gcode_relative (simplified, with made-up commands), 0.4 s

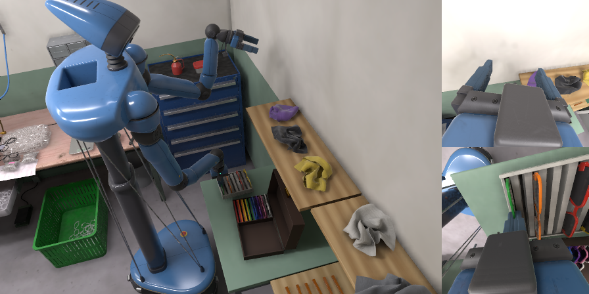R 373 36 46, 0 0 -100, 100 -2 0, 4. L 675 234 743, 87 -32 -37, -35 -94 0, 94. Base. Camera 167 -1256 1463, 13 74 -66, 96 -26 -9

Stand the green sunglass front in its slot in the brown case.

T1 G91 G1 X0.1 Y0.0 Z6.5 A0.0 B0.0 C0.0 S4.9
